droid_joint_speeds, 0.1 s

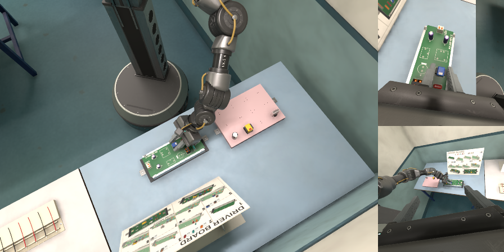R joints 154 18 -122 144 -5 -16 -26, 334 48 613, 28 78 -56, 92 -39 -9, 110. L joints 25 52 -46 66 -38 10 -147, 532 427 57, 46 -48 -74, -72 -69 0, 29. Torso joints 921. Camera 787 626 1037, -33 -16 -93, -26 96 -7

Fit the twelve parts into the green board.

[0.01, 0.00, 0.00, 0.01, 0.00, -0.01, 0.01, 0.00, -0.12, 0.21, 0.15, 0.45, 0.00, -0.19, 0.29, 0.74, 0.001]
